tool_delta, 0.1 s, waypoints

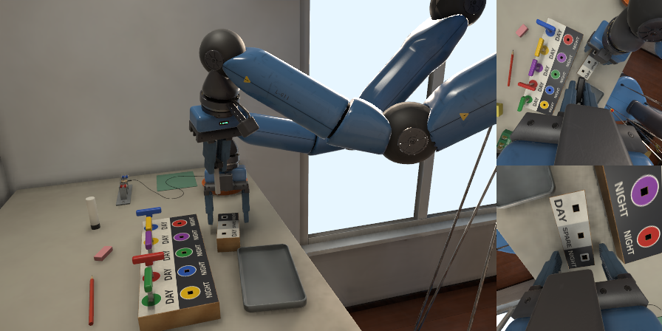R -66 416 824, 0 99 -13, -100 0 -5, 74. L -75 241 709, -14 95 29, 90 0 44, 15. Camera 450, -1 33 94, 100 4 0

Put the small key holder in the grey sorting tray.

R499500510500500500500 L500500500500500499485
